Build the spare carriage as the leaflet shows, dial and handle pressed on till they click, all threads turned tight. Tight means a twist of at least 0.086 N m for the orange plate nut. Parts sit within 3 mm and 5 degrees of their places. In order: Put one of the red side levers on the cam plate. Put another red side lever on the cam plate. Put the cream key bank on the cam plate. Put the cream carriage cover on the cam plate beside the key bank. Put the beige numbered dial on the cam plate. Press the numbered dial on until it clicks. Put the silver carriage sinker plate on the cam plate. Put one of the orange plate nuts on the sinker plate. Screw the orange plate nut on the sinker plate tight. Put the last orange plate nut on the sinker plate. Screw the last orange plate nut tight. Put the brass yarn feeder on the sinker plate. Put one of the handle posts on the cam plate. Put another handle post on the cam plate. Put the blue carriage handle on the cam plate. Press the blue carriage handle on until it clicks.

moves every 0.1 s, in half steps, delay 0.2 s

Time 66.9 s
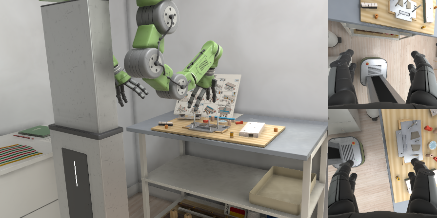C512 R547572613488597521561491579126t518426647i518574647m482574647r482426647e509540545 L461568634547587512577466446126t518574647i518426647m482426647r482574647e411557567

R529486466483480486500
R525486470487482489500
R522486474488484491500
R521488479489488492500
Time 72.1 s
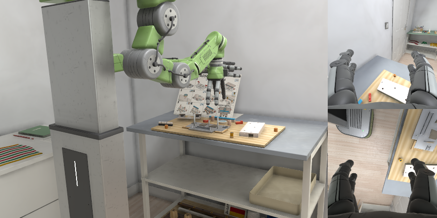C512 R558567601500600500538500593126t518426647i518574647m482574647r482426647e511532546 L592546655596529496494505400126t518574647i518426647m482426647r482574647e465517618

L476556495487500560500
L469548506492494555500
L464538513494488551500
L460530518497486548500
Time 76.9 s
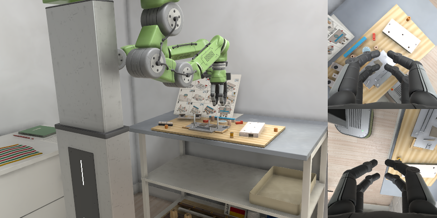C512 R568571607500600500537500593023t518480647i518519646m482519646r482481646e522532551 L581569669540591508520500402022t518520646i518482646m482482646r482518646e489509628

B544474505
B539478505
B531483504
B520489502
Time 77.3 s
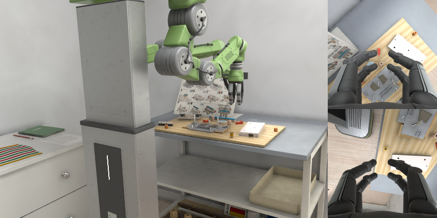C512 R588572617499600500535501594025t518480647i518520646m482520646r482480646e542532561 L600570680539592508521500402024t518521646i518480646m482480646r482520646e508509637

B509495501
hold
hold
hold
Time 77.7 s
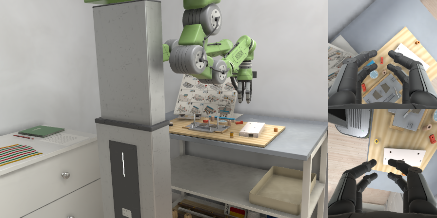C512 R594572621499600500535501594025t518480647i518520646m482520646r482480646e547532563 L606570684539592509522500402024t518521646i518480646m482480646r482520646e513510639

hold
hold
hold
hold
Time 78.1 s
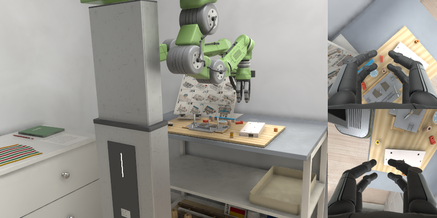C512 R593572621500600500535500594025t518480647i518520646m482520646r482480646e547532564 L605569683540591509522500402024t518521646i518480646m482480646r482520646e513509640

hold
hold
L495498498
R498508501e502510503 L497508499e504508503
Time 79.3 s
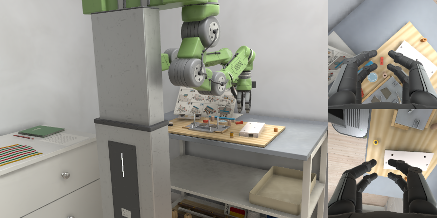C512 R594586621500600500535500594025t518480647i518520646m482520646r482480646e547546564 L605584684540591509522500402024t518521646i518480646m482480646r482520646e513524640

hold
hold
hold
L500512500e504512503
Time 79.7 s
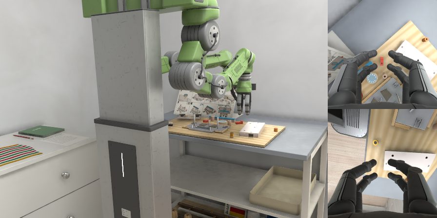C512 R594586621500600500535500594025t518480647i518520646m482520646r482480646e547546564 L605584684540591509522500402024t518521646i518480646m482480646r482520646e513524640

L502526499
L504548500
L507564501
L505574502500498500500
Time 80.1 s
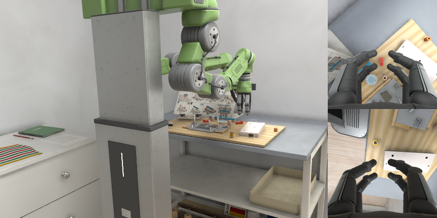C512 R594586621500600500535500594025t518480647i518520646m482520646r482480646e547547564 L606590684540591509522500402024t518521646i518480646m482480646r482520646e514527640

L505566502
L503546501
L499526498
L497510499
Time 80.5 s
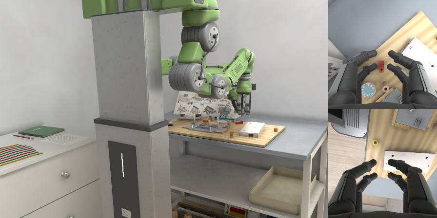C512 R594586621500600500535500594025t518480647i518520646m482520646r482480646e547547564 L608604684539592509523500403024t518521646i518480646m482480646r482520646e517530641

hold
L497498499
hold
L496500497
L496508497
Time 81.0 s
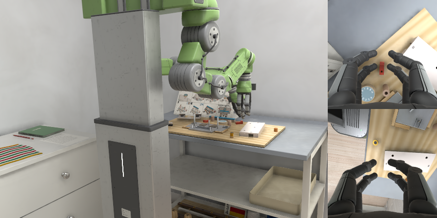C512 R594586621500600500535500594025t518480647i518520646m482520646r482480646e547547564 L608606684539592509523500403024t518521646i518480646m482480646r482520646e518531642

L496520497
L497528499502500499500
L497532499
L496526497
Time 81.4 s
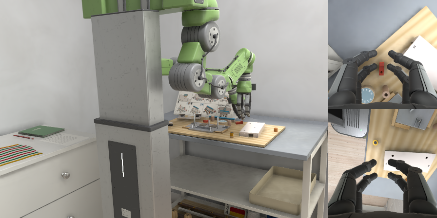C512 R594586621500600500535500594025t518480647i518520646m482520646r482480646e547547564 L608610684539591509523500403024t518521646i518480646m482480646r482520646e518532642

L496516497
hold
L496504497r500501501
Lm500499501
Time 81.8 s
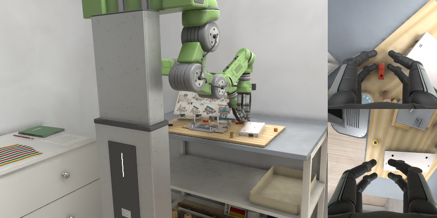C512 R594586621500600500535500594025t518480647i518520646m482520646r482480646e547547564 L608613684540591510523500403024t518521646i518480646m482480646r482520646e519533642

Lt500498501i500502501m500501501r500499501
Lt500496500i500504500m500504500r500497500
Lt500495500m500504500r500496500
Lt500494500i500505500m500505500r500496500
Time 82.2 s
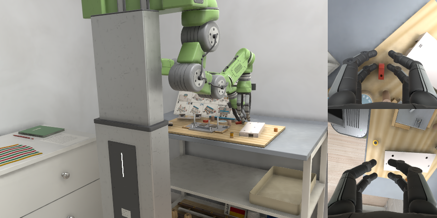C512 R594586621500600500535500594025t518480647i518520646m482520646r482480646e547547564 L608613684540591510523500403020t518518647i518482647m482481646r482519646e519533642

Lt500495500i500505500m500505500r500496500
L495506498r500496500
Lt500496499i500505498m500505499r500495499
Lt500488495i500517492m500518493r500483493
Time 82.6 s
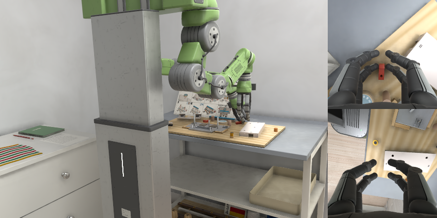C512 R594586621500600500535500594025t518480647i518520646m482520646r482480646e547547564 L608613684540591510523501403009t518513647i518487647m482485646r482515646e519533642

Lt500480490i500527485m500528485r500473486
Lt500503501i500496502m500501501r500500501
hold
Lt500507502r500500502
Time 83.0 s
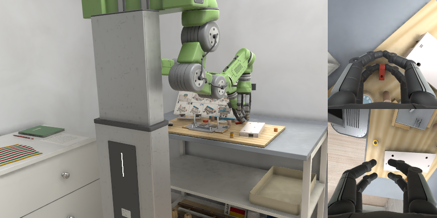C512 R594586621500600500535500594025t518480647i518520646m482520646r482480646e547547564 L608614684540591510523501403000t518506644i518495643m482488645r482512645e519533642

Lm500501501
Lt500501501
L496506497r500499501
L496500497t500499500
L496494497m500502500e495510498
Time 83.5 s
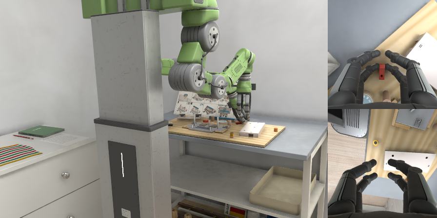C512 R594586621500600500535500594025t518480647i518520646m482520646r482480646e547547564 L608613684540591510523501403009t518513647i518488646m482486647r482513647e519533642

L496482493499506498500e489518497
R496498497 L496468489499514498500e486518496
L495460482500522500500m500503499r500497499e489508497
L493460474500530500500
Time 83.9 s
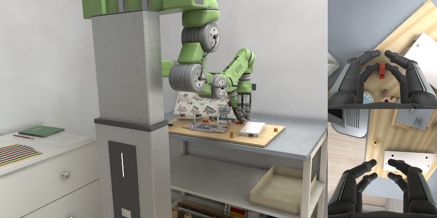C512 R594587621500600500535500594025t518480647i518520646m482520646r482480646e547547564 L608609682540591507516500401008t518512646i518488646m482486648r482514648e517536641

L488468470500534500500m500504499r500497498
L482478467500534500500
L474486462500536500500m500504498r500497498
L468494458500536500500r500496498
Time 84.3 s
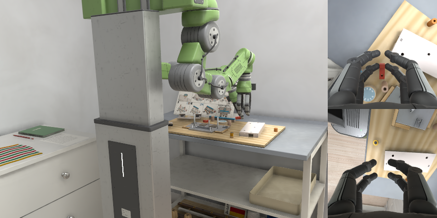C512 R594586621500600500535500594025t518480647i518520646m482520646r482480646e547547564 L606603676541591498494501400008t518512646i518488646m482487648r482514647e513537640

L460500456498536501500m500504498
L453502453498536501500
L446502448498536501500
L440504446498536501500r500495498
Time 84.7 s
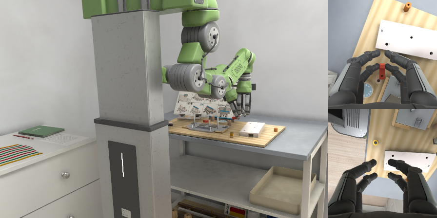C512 R594586621500600500535500594025t518480647i518520646m482520646r482480646e547547564 L597603665539591486465501406008t518512646i518488646m482487647r482514647e507542636

L443510451498532501500
L451516461500524500500m500505498
L468518475500516500500
L483516486r500495499
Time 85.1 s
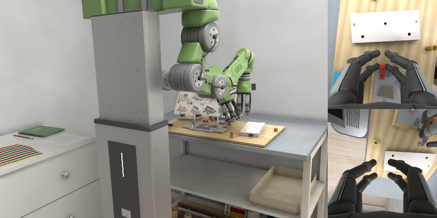C512 R594586621500600500535500594025t518480647i518520646m482520646r482480646e547547564 L587605657535591479448501415008t518512646i518487646m482487647r482513647e498547631

L494508494498502501500
Lr500494499
Lr500494498
hold
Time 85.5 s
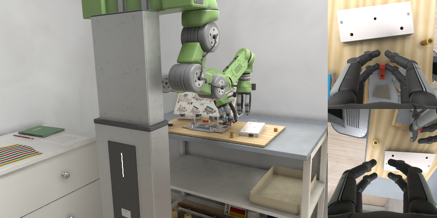C512 R594587621500600500535500594025t518480647i518520646m482520646r482480646e547547564 L585607655534591477444500417008t518512646i518487646m482487647r482513647e496549630

Lr500494498
L497498502501502502500m500506498
L497500504502504503500r500494498
L497502504
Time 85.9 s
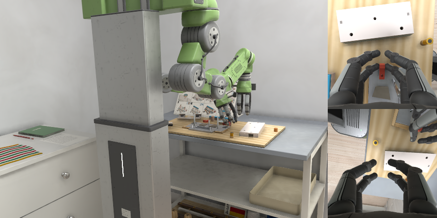C512 R594586621500600500535500594025t518480647i518520646m482520646r482480646e547547564 L585607655533592477444500417008t518512646i518487646m482487647r482513647e497548630

L498502501501502502500
L497506499r500493497
L497508499
L497508499
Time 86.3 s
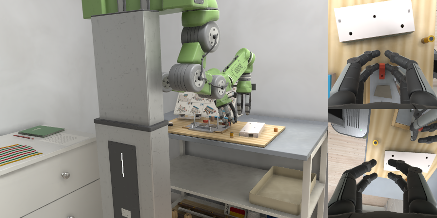C512 R594586621500600500535500594025t518480647i518520646m482520646r482480646e547547564 L585608655532592478442500418008t518512646i518487646m482487647r482513647e498548631

L497504499m500507497
hold
hold
hold
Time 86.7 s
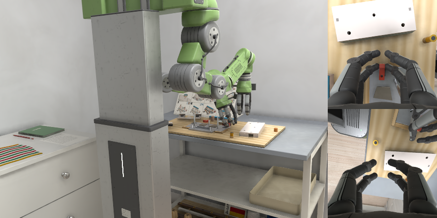C512 R594586621500600500535500594025t518480647i518520646m482520646r482480646e547547564 L585609655532592478443500418008t518512646i518487646m482487647r482513647e498548631

L496494500
L496490500m500508498
L497488499
L497488499
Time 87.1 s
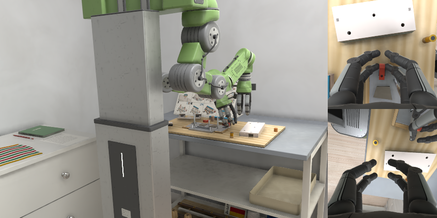C512 R594586621500600500535500594025t518480647i518520646m482520646r482480646e547547564 L585608655532592478443500418008t518512646i518487646m482487647r482513647e498548631

hold
L499496498m500508497
hold
hold
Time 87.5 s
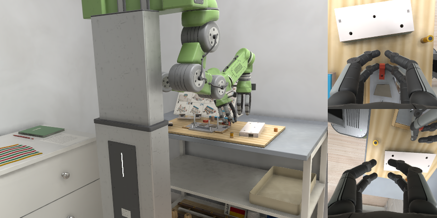C512 R594586621500600500535500594025t518480647i518520646m482520646r482480646e547547564 L585607655532592478443500418008t518512646i518487646m482487647r482513647e498548631

Lr500492497
Lm500508497
L497498499503500498500
L497500499504498495500
L497502499
L497504499503498496500
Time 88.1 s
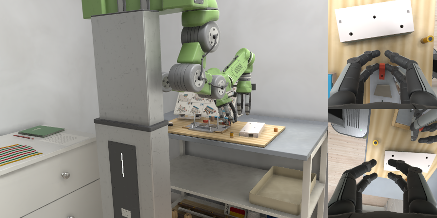C512 R594586621500600500535500594025t518480647i518520646m482520646r482480646e547547564 L585607655532592479443501418008t518512646i518487646m482487647r482513647e497548630

L497508499m500509496
L497508499
L498504501
L497504499r500491497
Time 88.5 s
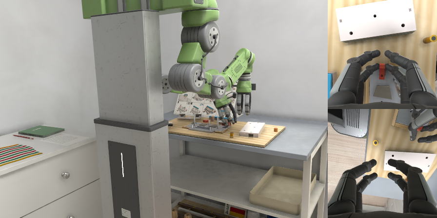C512 R594586621500600500535500594025t518480647i518520646m482520646r482480646e547547564 L585609655535592480444504417008t518512646i518487646m482487647r482513647e496550630

L497504499
hold
hold
Lm500508497
